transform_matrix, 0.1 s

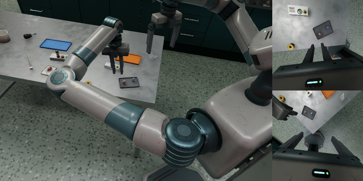R 522 -12 299, 0 0 -100, 0 -100 0, 128. L 620 168 136, -4 -9 -100, -58 -81 9, 30. Camera -64 499 784, 57 -39 -72, -49 -87 8
right matrix: 1.000 -0.001 -0.002 0.522 -0.001 -1.000 -0.003 -0.012 -0.002 0.003 -1.000 0.299; gripper: 0.128
left matrix: 0.815 -0.578 -0.040 0.620 -0.579 -0.810 -0.087 0.168 0.018 0.094 -0.995 0.136; gripper: 0.030

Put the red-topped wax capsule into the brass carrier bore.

right matrix: 1.000 0.000 -0.001 0.522 0.000 -1.000 -0.002 -0.012 -0.001 0.002 -1.000 0.299
left matrix: 0.772 -0.635 -0.005 0.635 -0.635 -0.772 -0.012 0.125 0.004 0.013 -1.000 0.106
